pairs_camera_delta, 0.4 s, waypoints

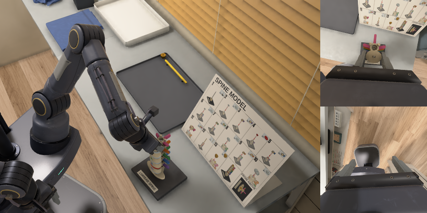R -337 315 968, 0 65 76, -53 65 -55, 110. L -15 127 1166, 39 32 86, 64 59 -50, 43. Base. Camera 1981, -1 -65 -76

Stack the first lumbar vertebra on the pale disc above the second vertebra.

R: position x=+0 y=+0 z=+0 rotation rx=+0.0 ry=+0.0 rz=+0.0 | L: position x=+0 y=+1 z=+1 rotation rx=+0.0 ry=+0.0 rz=+0.0 grip=+16 | base forward=+0 left=+0 turn_left=+0.0
